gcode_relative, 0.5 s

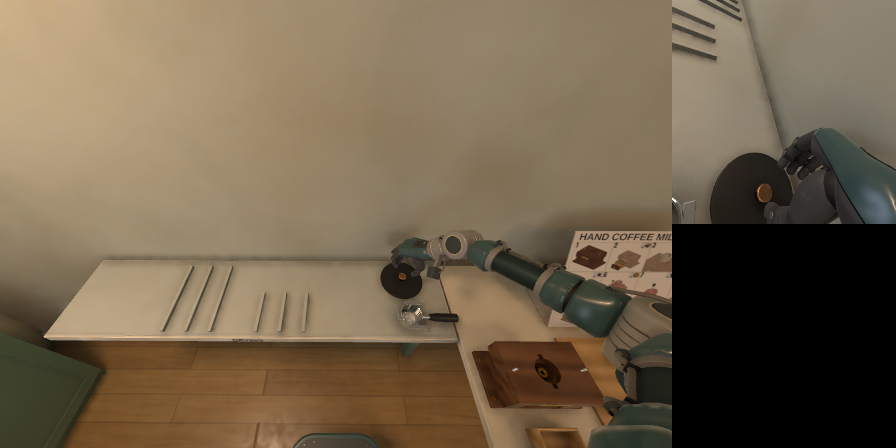R 560 -220 940, 0 -1 -100, 65 76 0, 42, tips 15 19 124, 21 75 125, 4 75 126, -13 76 122, -28 77 110. Base. Head 0 47. Camera 134 -5 1604, 68 0 -73, 0 -100 0

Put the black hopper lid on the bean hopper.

G91 G1 X0.5 Y-1.5 Z-39.0 A0.0 B0.0 C0.0 S41.5
